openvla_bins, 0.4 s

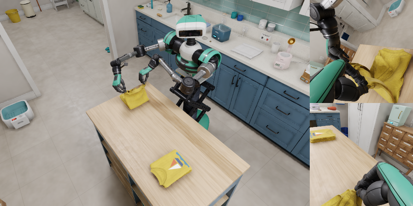R -228 -90 1589, 48 74 48, -36 66 -66, 0, tips 14 41 123, 21 47 125, 3 48 126, -13 47 121, -28 49 109. L -86 -167 1657, -1 88 48, 99 -6 13, 0, tips 17 -39 125, 22 -52 126, 9 -52 125, -12 -47 122, -28 -49 109. Base. Camera 1200, -5 -72 -69

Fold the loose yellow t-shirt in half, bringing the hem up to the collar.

111 124 157 128 128 128 1 128 128 128 128 128 128 128 128 128 128 128 128 128 128 128 110 124 157 128 128 128 1 128 128 128 128 128 128 128 128 128 128 128 128 128 128 128 128 128 128
